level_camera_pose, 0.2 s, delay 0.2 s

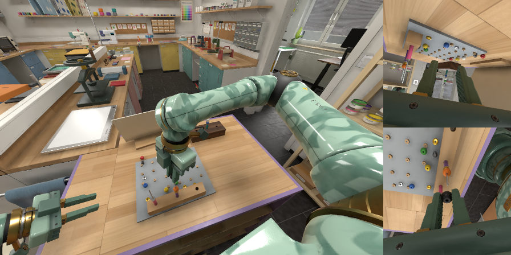R -56 359 198, -13 98 -12, 70 0 -71, 16. L -311 441 151, 63 57 53, -64 0 77, 30. Base. Head -25 41. Camera 552, 0 65 76, 100 0 0
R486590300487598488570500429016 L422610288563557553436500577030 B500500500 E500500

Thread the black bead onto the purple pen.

R486591299487598488570501429000
